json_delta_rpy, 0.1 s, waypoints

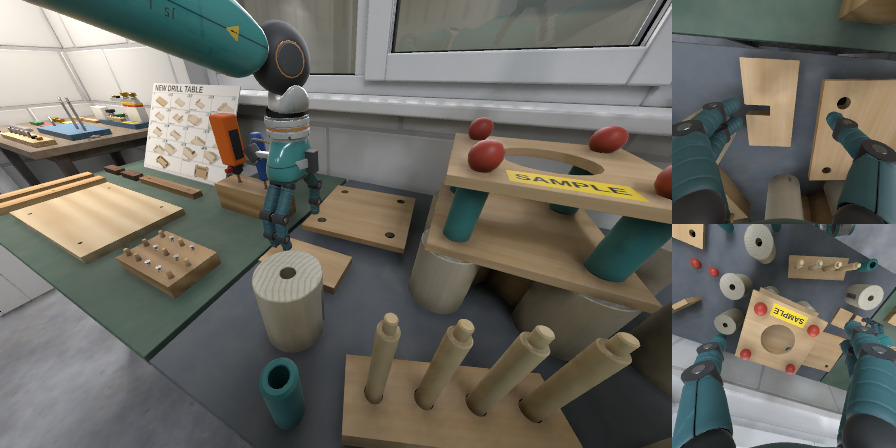R 370 -238 403, 0 0 -100, 0 100 0, 126, tips 0 -75 146, 12 74 147, -12 74 147. L 529 65 78, 1 0 -100, 91 -42 1, 95, tips 0 57 145, 12 -55 147, -12 -55 147. Base. Head 0 34. Camera 196 0 303, 82 0 -57, 0 -100 0

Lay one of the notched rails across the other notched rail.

{"right": {"position": {"x": 0.2, "y": -0.5, "z": 0.5}}, "left": {"position": {"x": -7.6, "y": 22.8, "z": -12.9}, "rotation": {"roll": 0.1, "pitch": 0.1, "yaw": 0.0}, "thumb": {"thumb_x": 0.0, "thumb_y": 0.1, "thumb_z": 0.0}, "index": {"index_x": 0.0, "index_y": -0.4, "index_z": 0.0}, "middle": {"middle_x": 0.0, "middle_y": -0.4, "middle_z": 0.0}}, "base": {"forward": -0.5, "left": 0.2, "turn_left": 0.0}, "head": {"pan": -0.1, "tilt": -0.2}}
